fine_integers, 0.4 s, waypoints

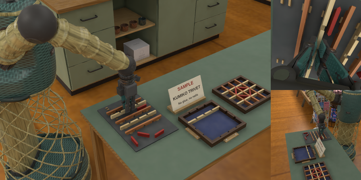R 609 -254 36, 1 0 -100, 62 -78 1, 7. Base. Camera 747 -1397 982, -7 80 -59, 100 7 -3
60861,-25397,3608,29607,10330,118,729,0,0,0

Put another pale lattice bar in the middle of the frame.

66863,-26388,16658,29619,10335,169,43,6,0,5
